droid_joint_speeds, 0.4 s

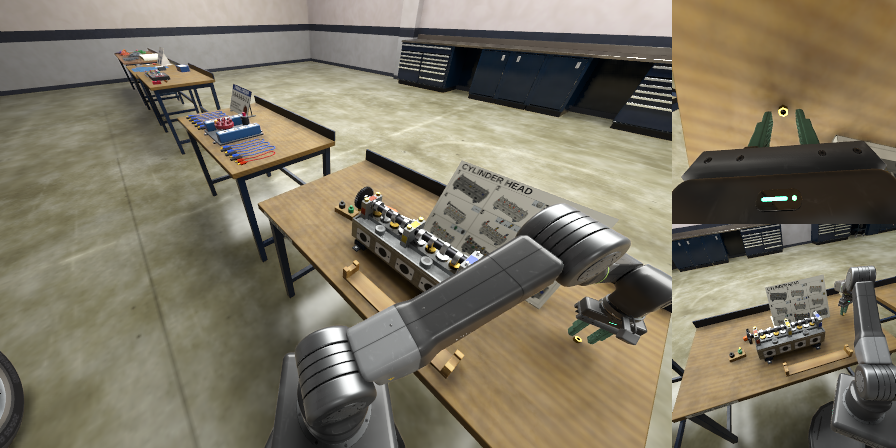R joints 73 70 41 0 69 -40, 203 -695 30, 0 0 -100, 54 84 0, 33. Torso joints 453. Base. Camera -85 -5 703, 75 -1 -66, -2 -100 0

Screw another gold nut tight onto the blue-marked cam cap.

[0.00, 0.04, 0.02, 0.00, -0.06, 0.00, 0.70, 0.000, 0.000, 0.000, 0.000]
